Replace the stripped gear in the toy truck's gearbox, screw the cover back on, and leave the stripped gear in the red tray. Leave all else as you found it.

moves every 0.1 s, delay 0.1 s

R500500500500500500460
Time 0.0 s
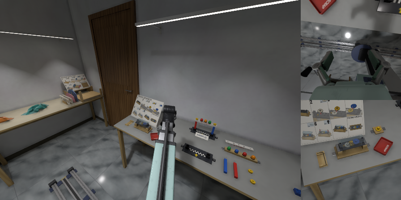C525 R529643399497600507591505458096e526595373

R497501505501500499460
R492502512503501498460
R483504525505502495460
R475506538508504493460
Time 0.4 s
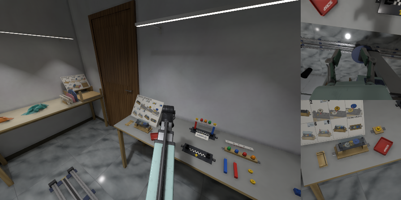C525 R528643402499600509590505458046e524596373

R468508548510504491469
R465508552512505491500
R464508552512505491500
R464508552513505491500
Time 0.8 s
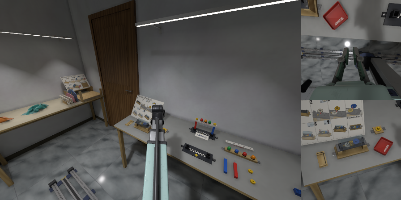C525 R517646418511597520588500453013e512598382

R465508553513504491500
R465508553513504491500
R464508553513504492500
R464508552513504492500
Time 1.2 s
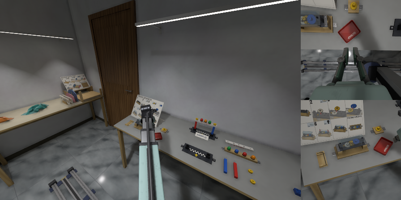C525 R505649437523591534585498448013e496603393

R464508552513504492500
R464508552513504492500
R464508553514504492500
R464508552514503492500
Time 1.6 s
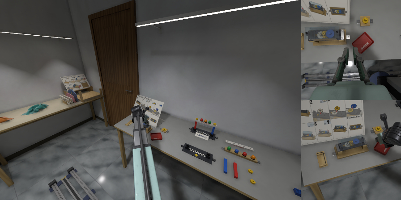C525 R492652456534582545582497443013e480609405

R465508552514503492500
R465507551513503492500
R469507545511503494500
R476505535509502495500
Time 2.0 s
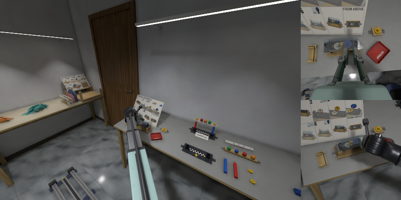C525 R480654475544570556580499439013e464617417

R486503521506501497500
R493501510
hold
hold
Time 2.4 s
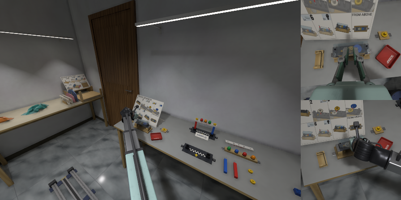C525 R475655482547564560579500438013e456621424

hold
R500501501503505505500
R500501502506511511500
R499502504510521522500
R498502505514530531500
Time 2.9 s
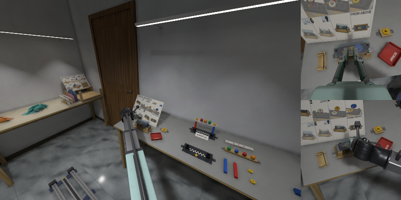C525 R475656483547565559573509432013e456621425

R497503506517538537500
R496503507517543539500
R496503508517546540500
R497503508517548539500
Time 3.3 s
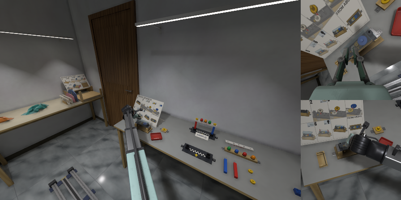C525 R474657485542574553523548415013e457618430

R497503507516549538500
R497503507515550536500
R497503507514552535500
R497503508513553534500
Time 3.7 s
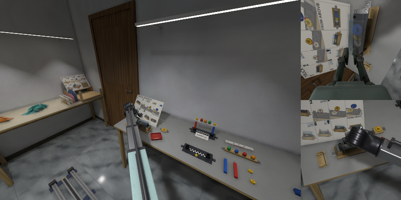C525 R473658488536582545450558435013e459615437

R497503507512554532500
R497503508511554531500
R497503507510556529500
R497503507509557528500
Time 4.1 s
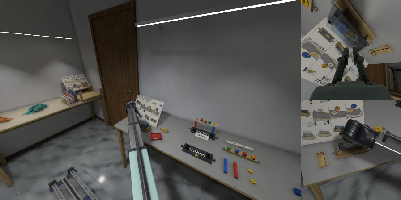C525 R472659491528589535404530502013e461612447

R497503507507558527500
R496503507506558526500
R497503508505559524500
R497503508504559522500
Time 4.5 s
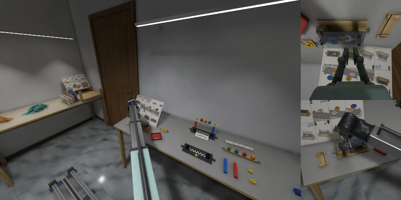C525 R471660493521594527420501560013e463610453

R497503507503560520500
R497503507502561519500
R496503507501562517500
R497503507499562516500
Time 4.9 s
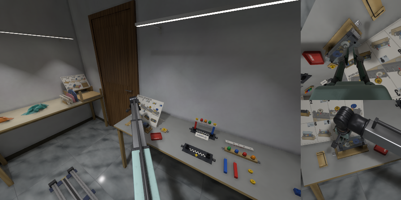C525 R469661496514598517483485598013e466609461

R497502508498562514500
R497502507497562513500
R497502507496561511500
R497503506495557509500
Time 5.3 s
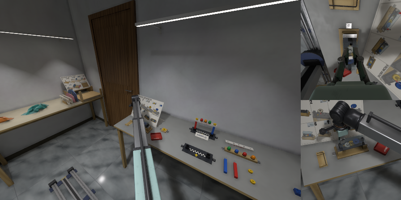C525 R468662498506600507558491581013e469609469

R498502505495545506500
R498501504496531504500
R499500502498517502500
hold
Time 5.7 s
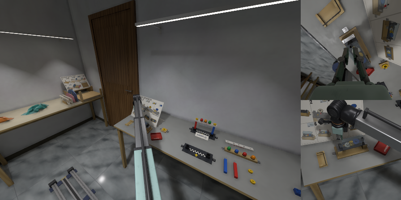C525 R468663500500600500592500540013e471609476

hold
hold
R500506500
R500511499
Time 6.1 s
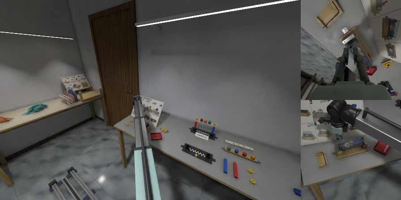C525 R468663500500600500592500539013e471609476

R500515499
R500514500
R500510500
R500507500
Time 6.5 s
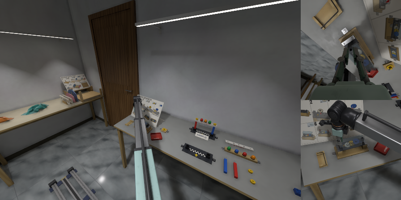C525 R467668500500600500592500539013e471613475

R500503500
hold
hold
R500500500500497500487
R500500500500477500500
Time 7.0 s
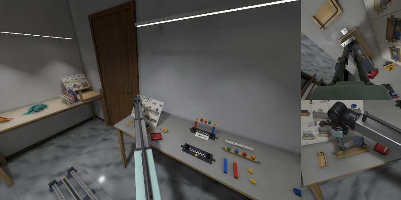C525 R467669500500600500592500539013e471614475

R500500500500455500500
R500500500500439500500
R500500500500434500500
R500500500500433500500
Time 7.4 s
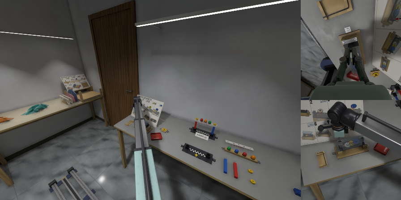C525 R468669500500600500567500574005e471614475

R500500500500433500500
R500500500500433500500
R500500500500432500500
R500500500500432500500
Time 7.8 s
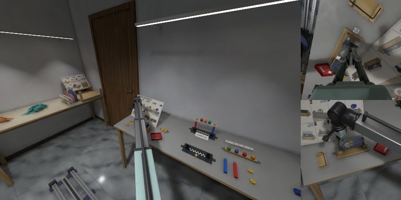C525 R467669500500600500492500600005e471614475

R500500500500432500500
R500500500500433500500
R500500500500433500500
R500500500500433500500
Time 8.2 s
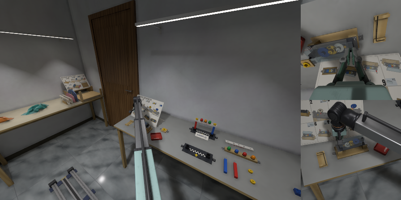C525 R467669500500600500415500552005e471614475

R500500500500432500500
R500500500500432500500
R500500500500432500500
R500500500500433500500
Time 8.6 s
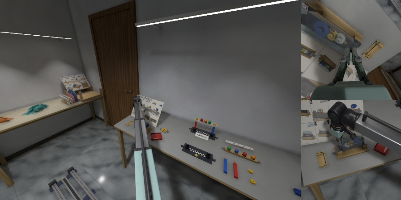C525 R467669500500600500404500472005e471614475

R500500500500433500500
R500500500500433499500
R500500500500432500500
R500501500500432500500
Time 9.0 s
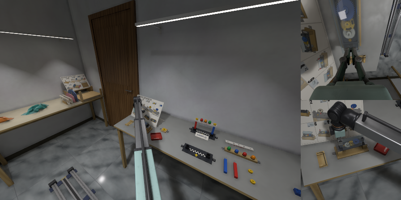C525 R467669500500600500446500416005e471614475

R500501500500432500500
R500501500501433500500
R500501500501433500500
R500501500500433500500
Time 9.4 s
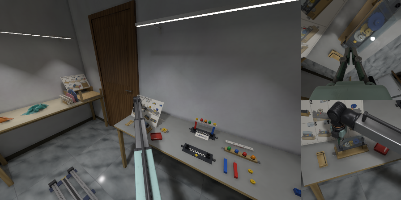C525 R467669500500600500536500407005e471614475

R500501500500432500500
R500501500500432500500
R500501500500436500500
R500501500500456500500
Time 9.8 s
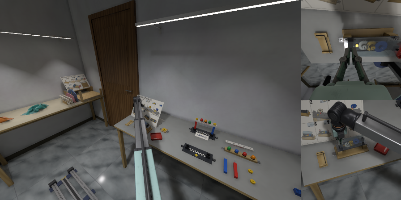C525 R467669500500600500593500463005e471614475

R500501500500478500500
hold
hold
R500501500500500500500
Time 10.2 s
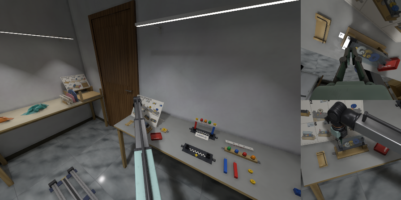C525 R467669500500600500600500491005e471614475

hold
R500501500500504500510
R500501500500523500507
R500501500500545500500
R500500500500561500500
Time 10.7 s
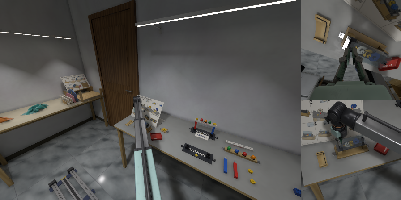C525 R467669500500600500599500484015e471614475

R500500500500567500500
R500500500500567500500
R500500500500567500500
R500500500500567500500
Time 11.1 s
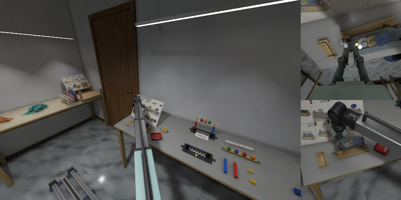C525 R468669500500600500559500420013e471614475

R500500500500568500500
R500500500500568500500
R500500501500568500500
R500500501500567500500
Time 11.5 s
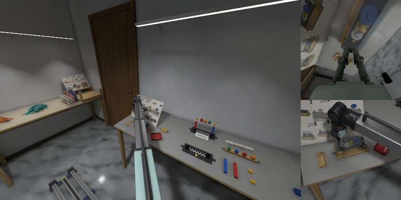C525 R468669500500600500481500402013e471614475

R500500500500567500500
R500500500500567500500
R500500500500568500500
R500500500500568500500
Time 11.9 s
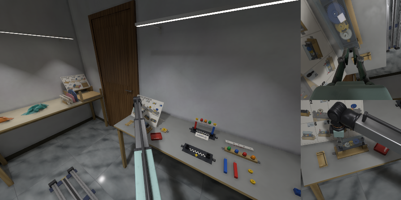C525 R468669500500600500415500447013e471614475

R500500500500568500500
R500500500500567500500
R500500500500567501500
R500500500500567501500
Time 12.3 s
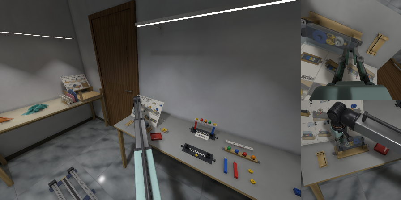C525 R467669500500600500404500528013e471614475

R500500500500568500500
R500500500500568500500
R500500500500568500500
R500500500500567500500
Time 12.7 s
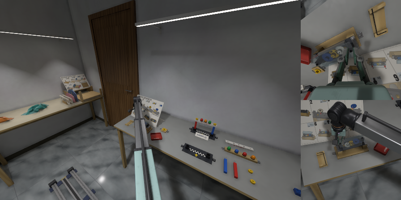C525 R467669500500600500455500589013e471614475

R500500500500567500500
R500500500500567500500
R500500500500568500500
R500500500500568500500
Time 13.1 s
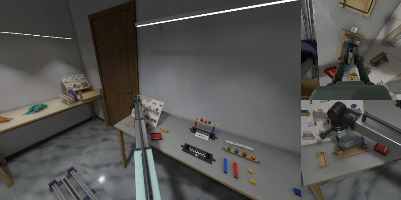C525 R467669500500600500535500593013e471614475

R500500500500564500500
R500500500500544500500
R500500500500519500487
R500500500500484500500
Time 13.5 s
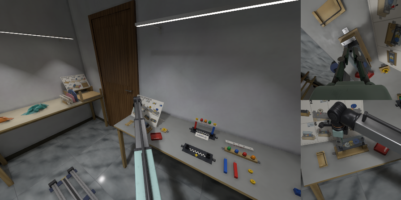C525 R467669500500600500591500541013e471614475

R500500500500456500500
R500500500500439500500
R500500500500434500500
R500500500500433500500
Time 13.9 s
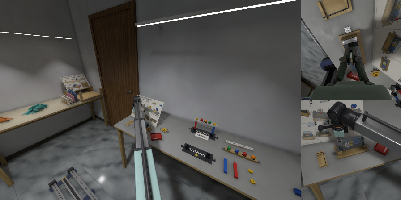C525 R467669500500600500567500574005e471614475

R500500500500432500500
R500500500500432500500
R500500500500432500500
R500500500500433500500
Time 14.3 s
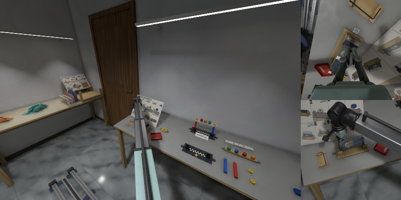C525 R467669500500600500481500598005e471614475

R500500500500433500500
R500500500500433500500
R500500500500432500500
R500500500500432500500
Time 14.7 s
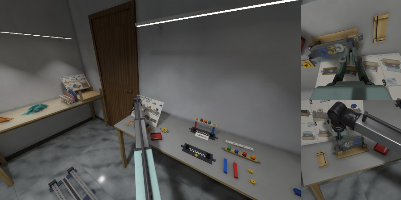C525 R467669500500600500421500561005e471614475

R500500500500432500500
R500500500500433500500
R500500500500433500500
R500500500500433500500
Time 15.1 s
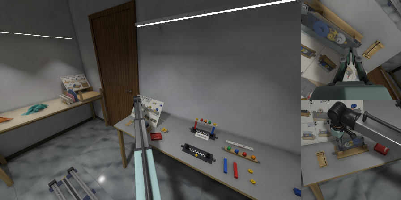C525 R467669500500600500402500483005e471614475

R500500500500432500500
R500500500500432500500
R500500500500432500500
R500501500501433500500
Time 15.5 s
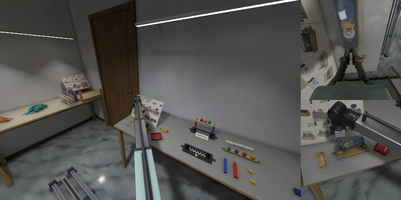C525 R467669500500600500455500411005e471614476

R500501500501433500500
R500501500500433500500
R500501500500432500500
R500501500500432500500
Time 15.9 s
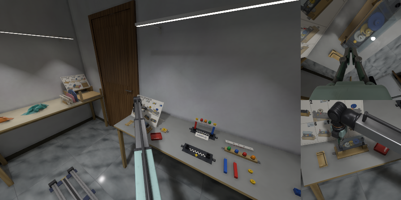C525 R467669500500600500535500406005e471614475

R500501500500432500500
R500501500500433500500
R500501500500437500500
R500501500500456500500
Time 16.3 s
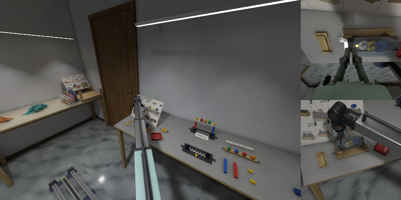C525 R467669500500600500593500463005e471614476

R500501500500477500500
hold
hold
hold
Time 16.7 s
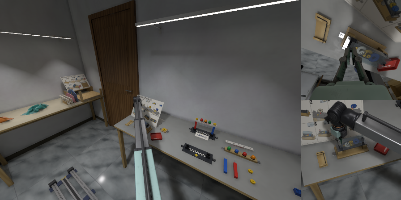C525 R467669500500600500600500492005e471614476

R500501500500523500510
R500501500500547500507
R500501500500563500500
R500500500500567500500
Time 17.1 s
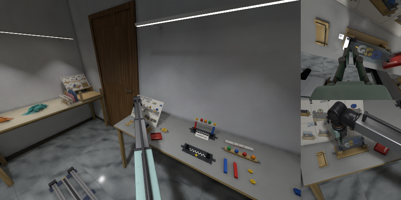C525 R467669500500600500595500469016e471614475

R500500500500567500500
R500500500500568500500
R500500500500568500500
R500500500500568500500
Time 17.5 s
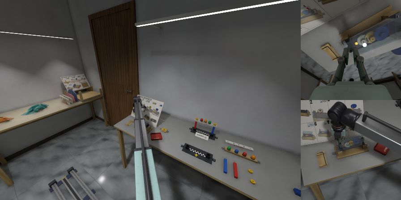C525 R468669500500600500542500409013e471614475

R500500500500567500500
R500500500500567500500
R500500500500567500500
R500500500500568500500
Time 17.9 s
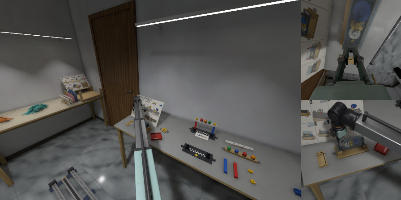C525 R468669500500600500452500412013e471614475

R500500500500568500500
R500500500500568500500
R500500500500567500500
R500500500500567500500
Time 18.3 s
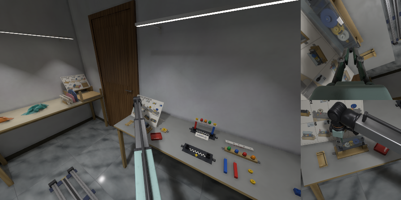C525 R468669500500600500406500467013e471614475

R500500500500567500500
R500500500500568501500
R500500500500568501500
R500500500500568500500
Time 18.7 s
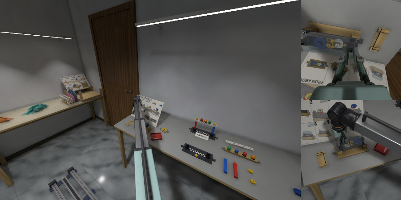C525 R467669500500600500417500556013e471614475

R500500500500567500500
R500500500500567500500
R500500500500567500500
R500500500500568500500
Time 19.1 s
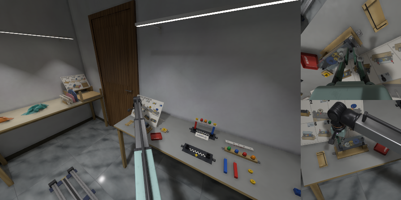C525 R467669500500600500475500597013e471614475

R500500500500568500500
R500500500500567500500
R500500500500567500500
R500500500500564500500
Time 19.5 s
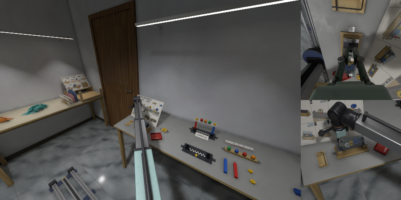C525 R467669500500600500554500584013e471614475

R500500500500545500500
R500500500500519500487
R500500500500483500500
R500500500500456500500
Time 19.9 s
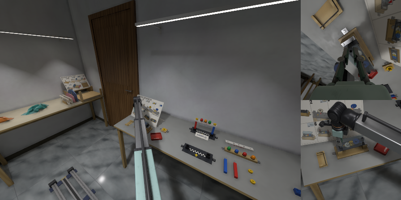C525 R467669500500600500591500541013e471614475

R500500500500439500500
R500500500500434500500
R500500500500433500500
R500500500500433500500
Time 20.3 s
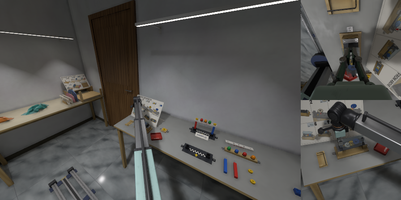C525 R467669500500600500551500586005e471614475

R500500500500432500500
R500500500500432500500
R500500500500432500500
R500500500500433500500
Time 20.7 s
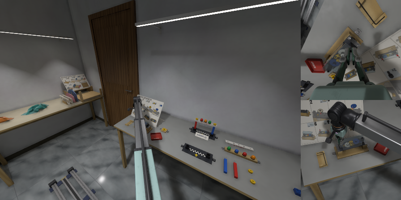C525 R467669500500600500471500596005e471614475

R500500500500433500500
R500500500500433500500
R500500500500432500500
R500500500500432500500
